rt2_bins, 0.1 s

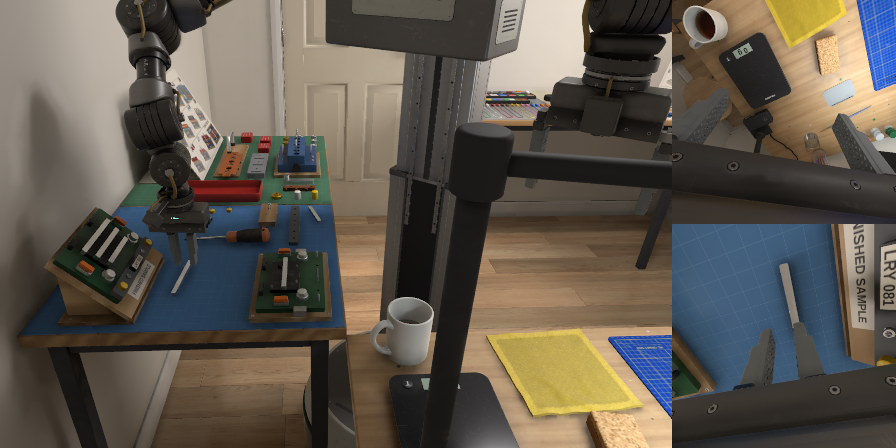R 486 -268 52, 0 0 -100, 58 -82 0, 21. L 398 412 363, 0 0 -100, 0 100 0, 110. Camera 998 479 590, -72 -51 -47, -59 81 2

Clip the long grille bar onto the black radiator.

0 130 127 127 128 128 128 206 128 128 128 128 128 128 0
